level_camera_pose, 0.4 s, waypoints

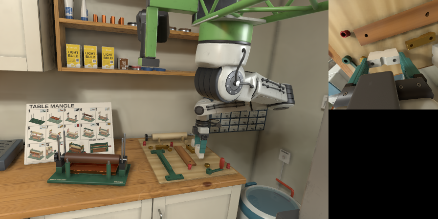R 215 441 1021, 0 100 0, -14 0 99, 79. Base. Camera 1423, 1 23 97, 100 -6 0
R554610505500600500486500599079 B500500500

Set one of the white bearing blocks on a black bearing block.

R521589497500600500488500599069
